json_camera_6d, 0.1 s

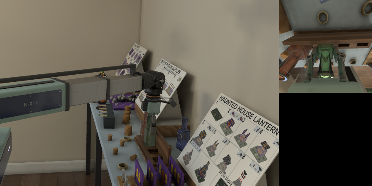R 50 161 1539, -6 97 25, 22 25 -94, 45. Base. Camera 1429, 5 -97 -25
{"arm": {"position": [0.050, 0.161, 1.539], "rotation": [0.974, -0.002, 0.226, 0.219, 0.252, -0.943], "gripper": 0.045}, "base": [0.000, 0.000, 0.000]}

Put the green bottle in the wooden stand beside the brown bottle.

{"arm": {"position": [0.050, 0.162, 1.539], "rotation": [0.974, 0.000, 0.226, 0.219, 0.252, -0.943], "gripper": 0.058}, "base": [0.000, 0.000, 0.000]}
